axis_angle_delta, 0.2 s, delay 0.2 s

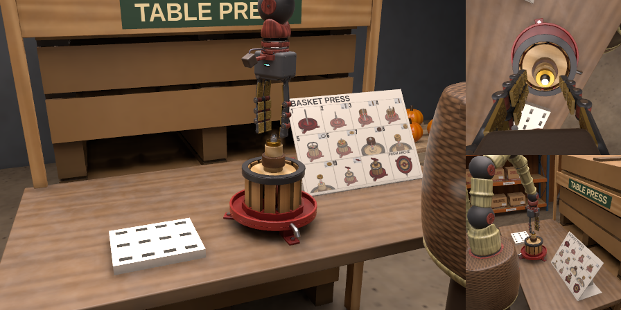R 436 337 255, 1 0 -100, -93 -36 -1, 54. Base. Camera -473 778 526, 89 -33 -32, -35 -94 -2

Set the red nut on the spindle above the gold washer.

position: 8.0 -0.8 4.0; rotation: -0.03 0.00 1.00 17.8; gripper: 5.9
base: 0.0 0.0 0.0
